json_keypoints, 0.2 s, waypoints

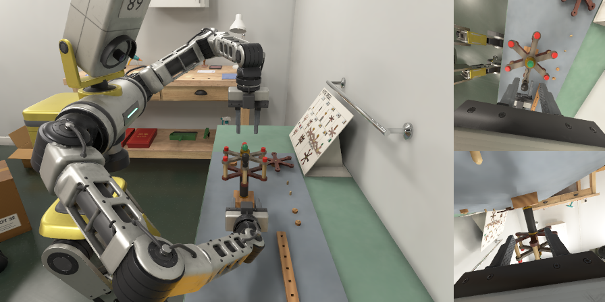R 413 -1 863, 0 99 -14, -100 0 0, 60. L 414 89 1061, 0 0 -100, 100 0 0, 40. Base. Camera 383 -716 1386, -3 90 -44, 100 3 0
{"right": {"points": [412.8, -119.8, 880.4, 453.2, -1.1, 863.0, 372.8, -1.1, 863.0]}, "left": {"points": [414.2, 88.8, 1181.0, 444.2, 89.3, 1061.0, 384.2, 89.2, 1061.0]}, "base": [0.0, 0.0, 0.000]}

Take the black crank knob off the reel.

{"right": {"points": [412.8, -85.8, 874.4, 453.1, 32.9, 857.0, 372.7, 33.0, 857.0]}, "left": {"points": [414.3, 88.9, 1181.0, 444.3, 89.4, 1061.0, 384.3, 89.3, 1061.0]}, "base": [0.0, 0.1, 0.000]}
